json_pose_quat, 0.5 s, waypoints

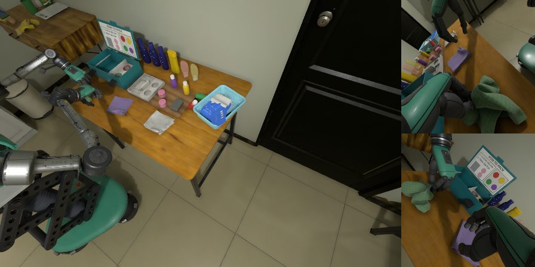R 501 -34 824, 14 5 -99, 93 34 15, 34, tips 15 22 125, 21 71 125, 4 71 125, -13 71 122, -27 73 109. L 572 160 765, 0 1 -100, -1 100 1, 0, tips 15 -40 124, 23 -52 126, 5 -50 124, -12 -47 122, -28 -49 109. Base. Camera 230 -888 1528, 42 30 -86, 48 -87 -7
{"right": {"position": [0.501, -0.034, 0.824], "rotation": [0.044, 0.571, 0.817, 0.063], "gripper": 0.034, "thumb": [0.015, 0.022, 0.125], "index": [0.021, 0.071, 0.125], "middle": [0.004, 0.071, 0.125], "ring": [-0.013, 0.071, 0.122], "little": [-0.027, 0.073, 0.109]}, "left": {"position": [0.572, 0.160, 0.765], "rotation": [0.002, 0.004, -1.000, -0.004], "gripper": 0.000, "thumb": [0.015, -0.040, 0.124], "index": [0.023, -0.052, 0.126], "middle": [0.005, -0.050, 0.124], "ring": [-0.012, -0.047, 0.122], "little": [-0.028, -0.049, 0.109]}, "base": [0.000, 0.000, 0.000]}

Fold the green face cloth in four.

{"right": {"thumb": [0.015, 0.022, 0.124], "middle": [0.004, 0.072, 0.125]}, "left": {"position": [0.572, 0.159, 0.767], "rotation": [0.001, 0.008, -1.000, -0.004], "gripper": 0.018, "thumb": [0.015, -0.025, 0.124], "index": [0.021, -0.068, 0.126], "middle": [0.004, -0.067, 0.125], "ring": [-0.013, -0.070, 0.122], "little": [-0.028, -0.071, 0.110]}}
